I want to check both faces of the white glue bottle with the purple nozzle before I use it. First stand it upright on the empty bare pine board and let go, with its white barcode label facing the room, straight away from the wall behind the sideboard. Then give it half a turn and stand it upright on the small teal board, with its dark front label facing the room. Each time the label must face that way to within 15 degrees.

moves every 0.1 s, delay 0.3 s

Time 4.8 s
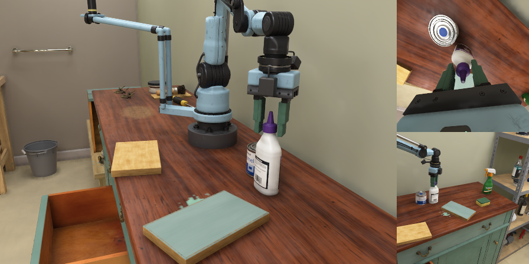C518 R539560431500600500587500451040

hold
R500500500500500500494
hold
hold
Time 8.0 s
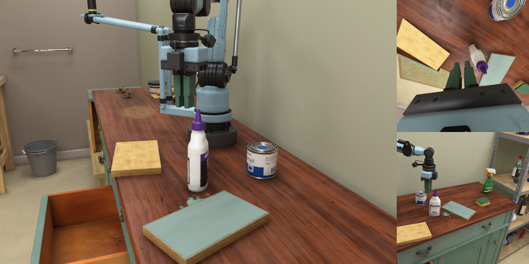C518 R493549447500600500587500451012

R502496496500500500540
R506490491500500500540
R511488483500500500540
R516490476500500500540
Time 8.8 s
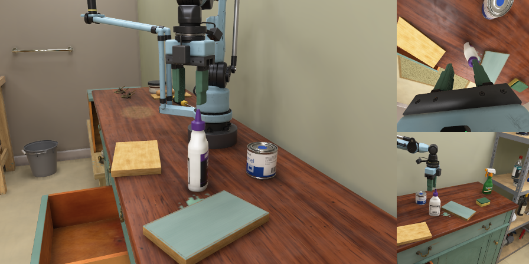C518 R497545441500600500587500451046

hold
hold
hold
hold
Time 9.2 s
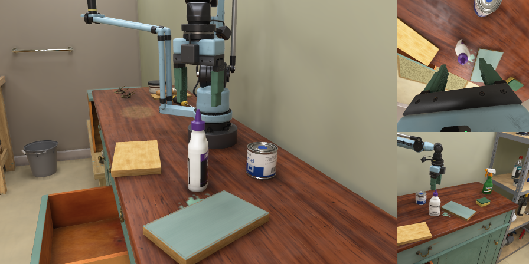C518 R501544435500600500587500451074

R500509500500500500494
R500519500
R500529500
R500533500
R500527500500500500494
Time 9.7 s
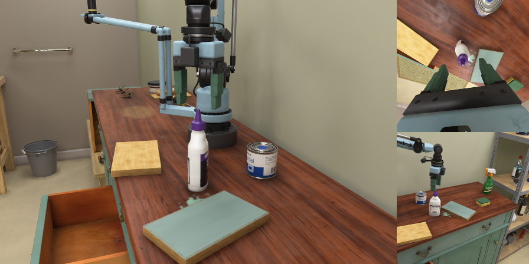C518 R501547435500600500587500451074

R500517501
R500508500500500500494
hold
R500500500500500500494
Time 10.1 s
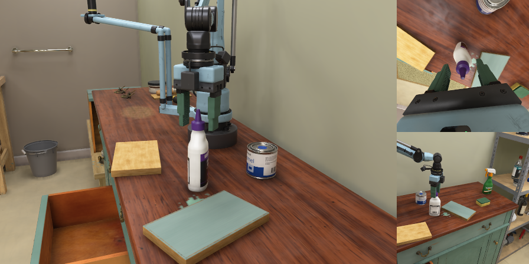C518 R501558435500600500587500451062

hold
R500500500500500500494
hold
R500500500500500500494
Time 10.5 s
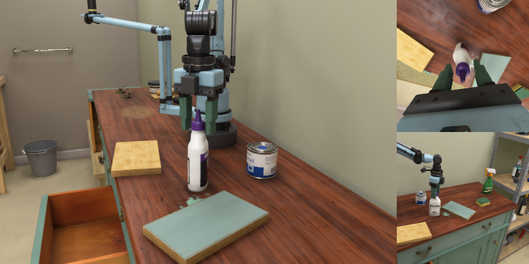C518 R501560436500600500587500451050

hold
R500500500500500500494
hold
R500500500500500500494
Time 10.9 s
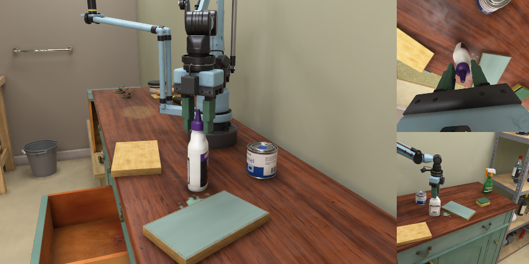C518 R501560435500600500587500451038

hold
hold
R500499500
R499492500500500500494
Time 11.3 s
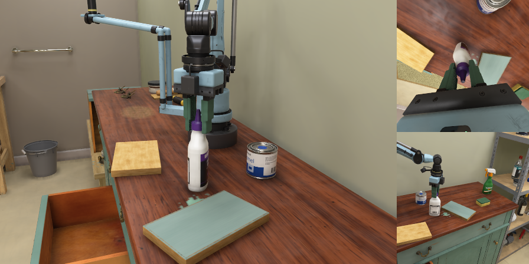C518 R501560435500600500587500451030

R498484501
R495479505500498500500
R491479509500496500500
R493486507500496500500
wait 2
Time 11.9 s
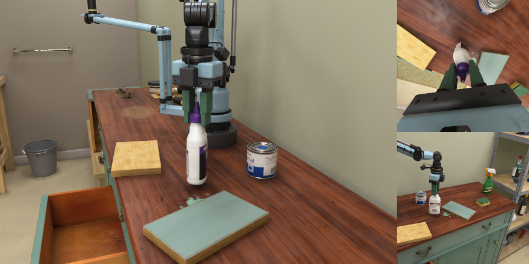C518 R500554436500600500588500452030

hold
R495498505500499500500
R488497511500497500500
R477495521500493500500
R468495529500489500500
